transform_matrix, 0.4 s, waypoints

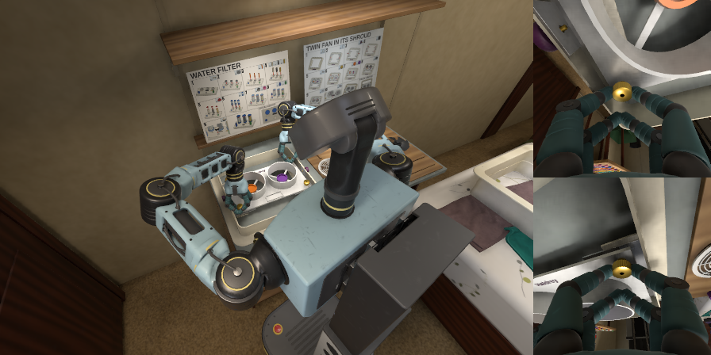R 512 -253 74, -37 25 -89, -56 -83 0, 17, tips 18 -17 130, 19 17 130, -19 5 128, -19 -5 128. L 420 68 71, -24 17 -95, -57 -82 0, 16, tips 19 16 130, 19 -16 131, -19 -6 128, -19 4 127. Base. Camera -133 283 828, 59 -37 -72, -58 -81 -6
right matrix: 0.739 -0.561 -0.373 0.512 -0.502 -0.828 0.249 -0.253 -0.449 0.004 -0.894 0.074; gripper: 0.017; thumb: 0.018 -0.017 0.130; index: 0.019 0.017 0.130; middle: -0.019 0.005 0.128; ring: -0.019 -0.005 0.128
left matrix: 0.786 -0.568 -0.244 0.420 -0.542 -0.823 0.170 0.068 -0.297 -0.001 -0.955 0.071; gripper: 0.016; thumb: 0.019 0.016 0.130; index: 0.019 -0.016 0.131; middle: -0.019 -0.006 0.128; ring: -0.019 0.004 0.127
base: 0.000 0.000 0.000

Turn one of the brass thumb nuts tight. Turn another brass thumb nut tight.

right matrix: 0.663 -0.675 -0.324 0.513 -0.605 -0.738 0.299 -0.253 -0.441 -0.003 -0.898 0.075; gripper: 0.003; thumb: 0.019 0.012 0.115; index: 0.019 -0.024 0.103; middle: -0.019 -0.029 0.101; ring: -0.019 0.028 0.102
left matrix: 0.775 -0.584 -0.242 0.420 -0.557 -0.812 0.174 0.068 -0.298 0.000 -0.955 0.072; gripper: 0.002; thumb: 0.018 -0.011 0.115; index: 0.020 0.026 0.100; middle: -0.019 0.026 0.103; ring: -0.019 -0.027 0.103
base: 0.000 -0.001 0.000
